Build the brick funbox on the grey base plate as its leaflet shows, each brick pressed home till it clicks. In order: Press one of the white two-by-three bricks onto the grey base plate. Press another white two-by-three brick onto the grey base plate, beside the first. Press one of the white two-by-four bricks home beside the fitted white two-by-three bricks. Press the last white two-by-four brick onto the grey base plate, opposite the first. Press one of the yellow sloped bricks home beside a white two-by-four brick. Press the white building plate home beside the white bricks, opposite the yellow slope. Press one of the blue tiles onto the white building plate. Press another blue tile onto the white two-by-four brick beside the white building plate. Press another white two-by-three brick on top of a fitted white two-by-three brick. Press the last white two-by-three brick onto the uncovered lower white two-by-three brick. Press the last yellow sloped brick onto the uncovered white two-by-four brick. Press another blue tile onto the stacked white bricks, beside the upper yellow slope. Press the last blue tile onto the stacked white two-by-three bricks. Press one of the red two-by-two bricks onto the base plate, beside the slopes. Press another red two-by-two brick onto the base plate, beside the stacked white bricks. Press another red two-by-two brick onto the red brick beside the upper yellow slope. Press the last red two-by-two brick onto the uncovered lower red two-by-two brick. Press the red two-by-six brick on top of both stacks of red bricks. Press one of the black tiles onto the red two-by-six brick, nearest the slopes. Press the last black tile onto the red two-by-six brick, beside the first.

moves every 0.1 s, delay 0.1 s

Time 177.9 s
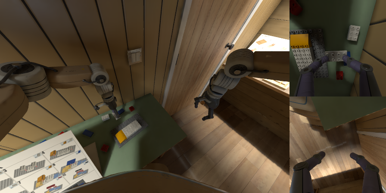C548 R575616327500600500485500599066t500458646i500541646e608526291 L447635337500600500437500578036t500520646i500468647e411542304 E500548

hold
L507496497
L518494495e516493503
L533494492e527494504
L545495489e538498504
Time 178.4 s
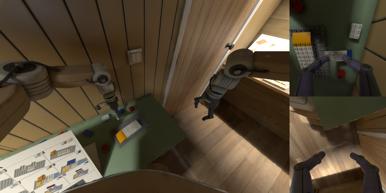C548 R575616327500600500485500599066t500458646i500541646e609526291 L452633336500600500437500578036t500520646i500468647e417540305 E500548

L552497487
L555499487e551500499
L553504487e552502495
L547508489
L532511492
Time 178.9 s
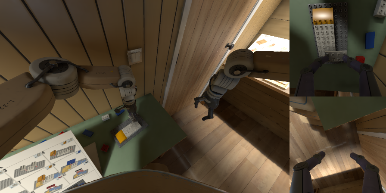C548 R575616327500600500485500599066t500458646i500541646e608526291 L481634330500600500437500578036t500520646i500468647e442542303 E500548

L516512495
L505508497
L500502498
L499499498
hold
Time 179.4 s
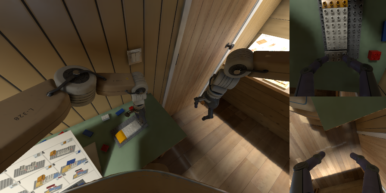C548 R575616327500600500485500599066t500458646i500541646e608526291 L488639328500600500437500578036t500520646i500468647e448545301 E500548

hold
hold
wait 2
L498508502500499500500
L498515504
L498513501
